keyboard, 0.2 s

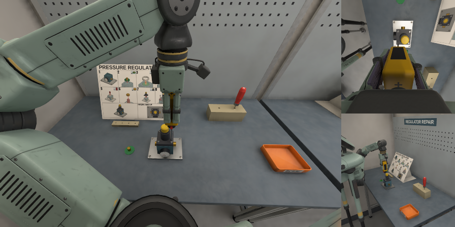R 4 233 265, 0 100 0, 3 0 100, 41. Base. Camera 484, 0 67 74, 100 0 0

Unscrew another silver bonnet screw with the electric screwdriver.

> d5 r9 w13 x9
